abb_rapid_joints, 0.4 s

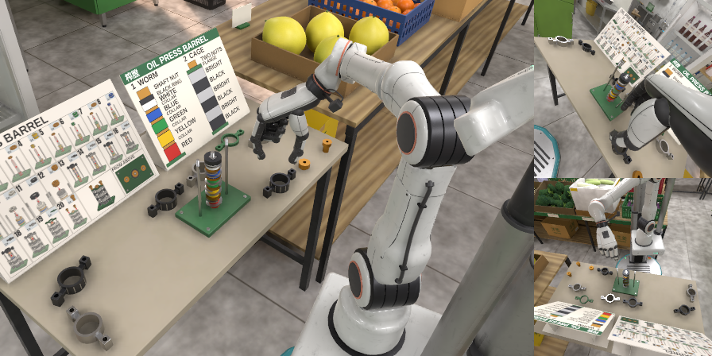R joints 56 -6 117 17 80 -109, 399 -246 190, -2 9 -100, 96 29 0, 37, tips 22 24 177, 22 103 178, 9 61 105, -14 57 94, -31 55 84. Torso joints 406. Base. Camera 73 635 959, 27 -69 -67, -91 -41 6
MoveAbsJ [55.7,-6.5,116.6,17.4,80.5,-108.9], vmax, fine, tool0;
g_MoveTo 36.5;
Set_thumb [21.5,24.5,176.7];
Set_index [21.7,103.1,178.1];
Set_middle [9.1,61.5,105.3];
Set_ring [-14.0,57.1,93.7];
Set_little [-30.6,55.3,84.5];
Set_torso [406.0];
Set_base [0.0,0.0,0.0];

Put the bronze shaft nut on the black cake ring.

MoveAbsJ [63.2,-1.8,115.7,16.5,82.1,-119.4], vmax, fine, tool0;
g_MoveTo 27.6;
Set_thumb [22.0,32.9,176.2];
Set_index [21.4,98.6,177.4];
Set_middle [9.1,62.4,104.8];
Set_ring [-14.0,57.2,93.4];
Set_little [-29.8,55.8,83.9];
Set_base [0.1,0.0,0.0];
